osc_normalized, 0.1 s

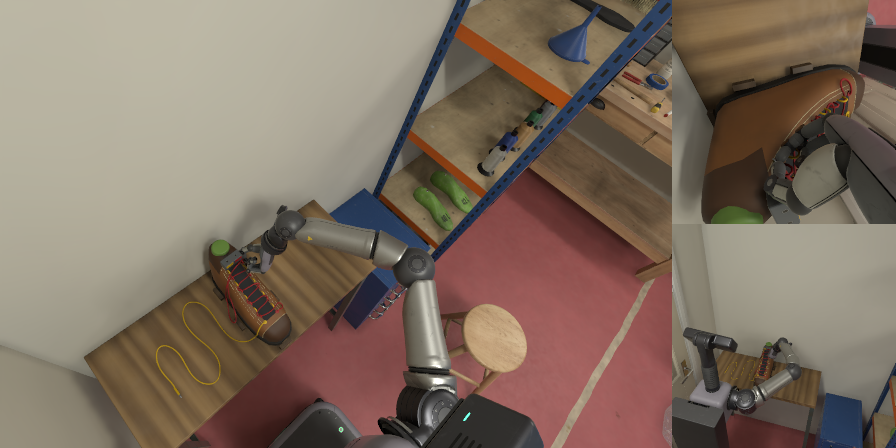R 612 -117 169, 68 58 -46, -60 6 -80, 0, tips 14 31 90, 16 44 92, 5 37 55, -8 34 50. Base. Camera 251 88 1043, 27 -46 -84, -68 -71 17

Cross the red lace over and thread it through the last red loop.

[0.015, -0.019, -0.002, -0.062, 0.003, -0.056, 1.00, 0.000, 0.000, 0.000, 0.000, 0.000, 0.000, 0.000, 0.000, 0.000, 0.000, 0.000, 0.000, 0.000, 0.000, 0.000]
